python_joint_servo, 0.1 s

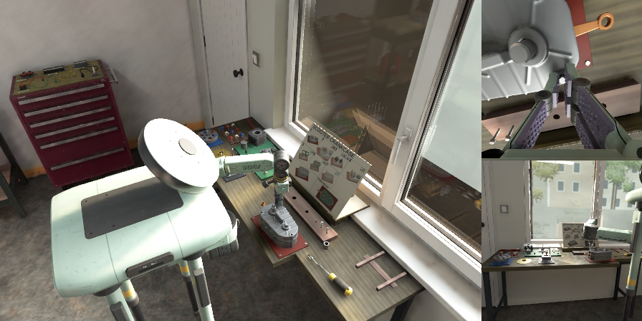R joints -87 94 79 116 82 98 165, 606 209 99, 0 1 -100, 27 96 1, 6. Torso joints 588. Base. Camera -6 -764 1209, 32 73 -60, 90 -43 -4
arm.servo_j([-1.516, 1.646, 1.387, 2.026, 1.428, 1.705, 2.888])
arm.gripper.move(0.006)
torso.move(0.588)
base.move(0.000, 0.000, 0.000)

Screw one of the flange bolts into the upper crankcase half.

arm.servo_j([-1.515, 1.637, 1.389, 2.020, 1.426, 1.705, 2.948])
arm.gripper.move(0.000)
